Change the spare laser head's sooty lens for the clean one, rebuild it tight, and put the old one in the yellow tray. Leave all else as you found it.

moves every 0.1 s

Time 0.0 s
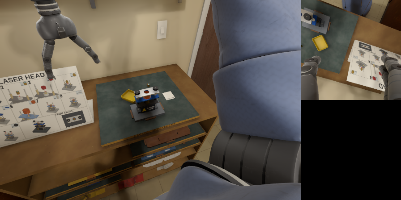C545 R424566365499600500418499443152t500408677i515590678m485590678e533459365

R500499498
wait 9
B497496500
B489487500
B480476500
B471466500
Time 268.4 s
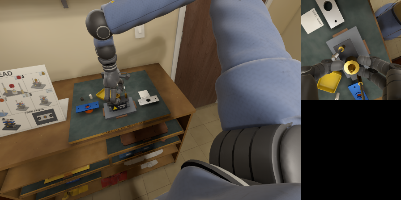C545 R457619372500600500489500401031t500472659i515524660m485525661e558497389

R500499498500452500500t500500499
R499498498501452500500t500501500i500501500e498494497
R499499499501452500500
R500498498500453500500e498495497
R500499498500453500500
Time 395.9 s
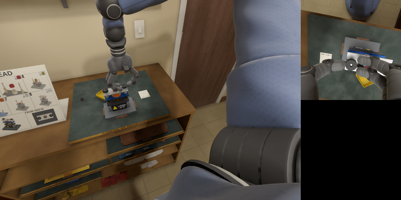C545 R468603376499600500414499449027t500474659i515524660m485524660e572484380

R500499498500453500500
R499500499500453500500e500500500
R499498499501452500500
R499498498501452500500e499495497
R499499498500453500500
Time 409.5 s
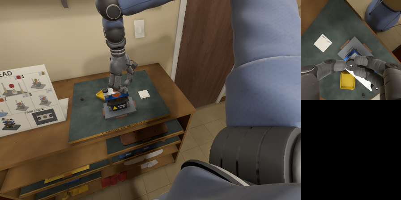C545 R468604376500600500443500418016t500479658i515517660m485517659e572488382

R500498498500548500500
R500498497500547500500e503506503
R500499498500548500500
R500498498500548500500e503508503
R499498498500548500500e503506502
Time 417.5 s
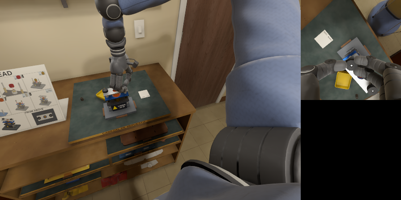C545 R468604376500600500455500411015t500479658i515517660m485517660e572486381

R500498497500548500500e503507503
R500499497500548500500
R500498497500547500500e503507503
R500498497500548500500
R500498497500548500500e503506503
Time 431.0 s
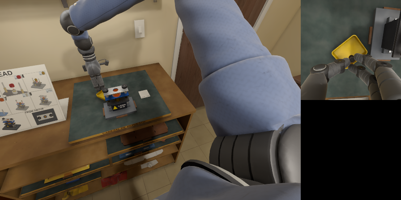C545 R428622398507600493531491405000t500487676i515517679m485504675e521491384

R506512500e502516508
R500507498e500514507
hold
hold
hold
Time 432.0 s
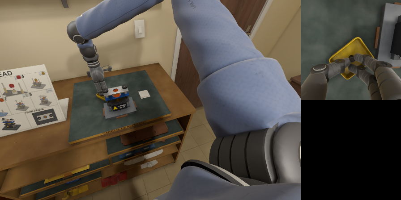C545 R430633399508599491531489406000t500487676i515517679m485504675e521500388

R500501498
R500501498
hold
R500500499
hold
Rt500505498i500491497
Rt500502499i500497499
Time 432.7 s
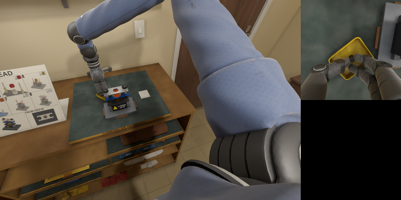C545 R430634399508599492531490406000t500487676i515517679m485504675e521500388

Rt500499500i500501500m500501500
Rt500498500i500502500m500503500
Rt500496500i500503500m500504500
Rt500495500i500504499m500505500
Rt500491500i500505499m500512501
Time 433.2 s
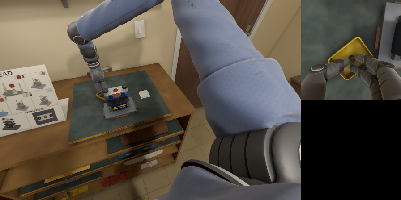C545 R430634399508599492531490406008t500484675i515521679m485508675e521500388

Rt500490501i500502499m500512502
Rt500491501i500499500m500510502
Rt500493502m500507502
Rt500496501i500499500
R500498498t500503500i500498499m500502501
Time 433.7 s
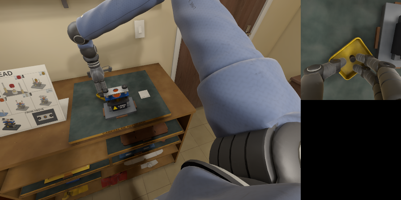C545 R430633399508599492531490406020t500477676i515522678m485516676e521500388

R500495498t500507498i500495498m500499500
R500490498t500510497i500494498m500496499
R500485498t500499501i500501501m500504501
R500481498
R499481499
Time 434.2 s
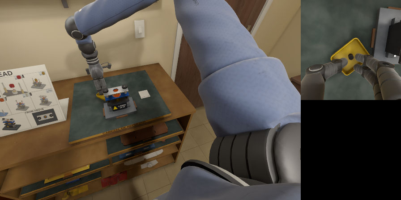C545 R431628399508599492531490406016t500480676i515519678m485518677e523497387

R499488499e498494497
hold
R500498499
R500498499
hold
hold
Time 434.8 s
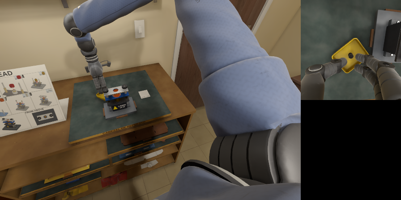C545 R431625399508599492531490406019t500479676i515521678m485520678e523495386

R505485498501500501500t500491500i500508500m500509500
R512471498t500484500i500515500m500515500
R526463499502500501500
R538464499502500501500t500492500
R547467499501500502500e552483494
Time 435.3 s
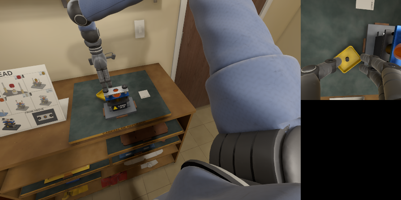C545 R441612399505600494531493405048t500464677i515534678m485534678e538487385

R551473499501500501500
R553479499501500501500
R554483500501500501500
R556488500502500501500e559501492
R556493499e557504491
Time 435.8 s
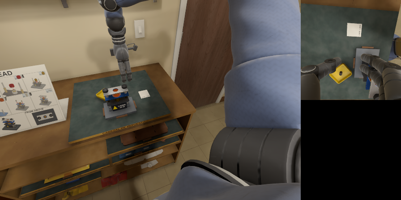C545 R469601399501600497532497405050t500463677i515535678m485535678e570483380

R555502499502500500500e556512492
R551511499502500501500e553518493
R536519499
R520522499501500500500
R507515499
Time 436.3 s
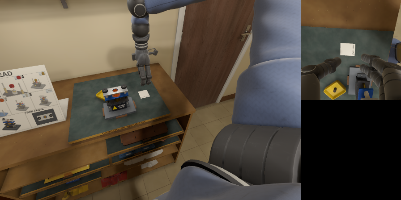C545 R491609399499600500532500405050t500463677i515535678m485535678e593491377

R501504498
hold
hold
hold
hold
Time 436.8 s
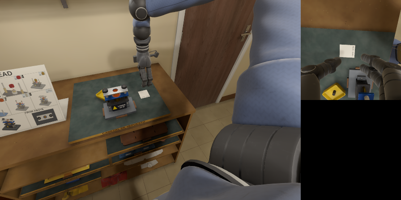C545 R492610399500600500532500405050t500463677i515535678m485535678e594492378

hold
hold
hold
hold
hold
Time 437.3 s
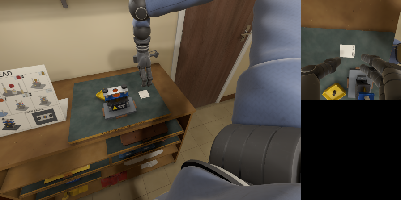C545 R492610399500600500532500405050t500463677i515535678m485535678e594492378

hold
hold
hold
hold
hold
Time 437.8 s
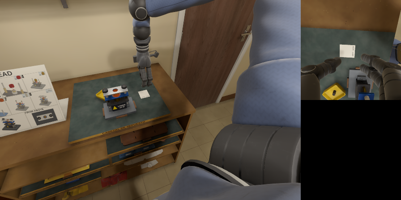C545 R492610399500600500532500405050t500463677i515535678m485535678e594492378

done
